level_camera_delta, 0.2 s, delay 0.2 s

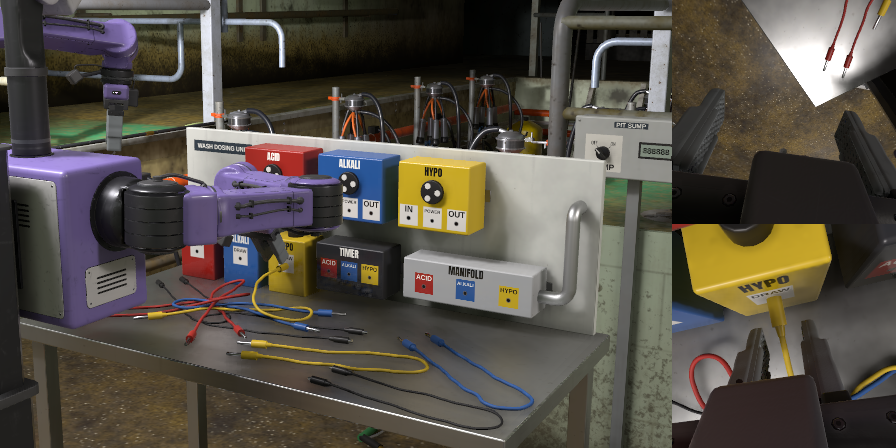R -130 508 1977, 32 83 47, 83 0 -56, 30. L -470 270 2007, -9 100 -2, 25 0 -97, 94. Base. Camera 610, 0 22 98, 100 0 0

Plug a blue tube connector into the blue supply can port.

R524494457490562512500 L486557473499541506500 B500500500
